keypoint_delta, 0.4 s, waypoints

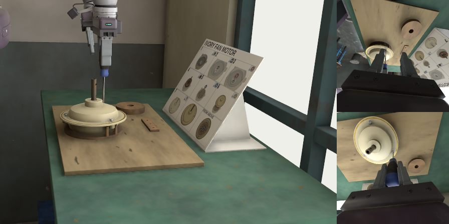R -173 216 1281, 1 100 1, -36 -1 93, 27. L -209 209 1442, 20 89 -40, 95 -9 29, 42. Base. Camera 1238, 2 27 96, 100 -6 0

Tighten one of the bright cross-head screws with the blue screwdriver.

R498502500470500527526500472 L500500500
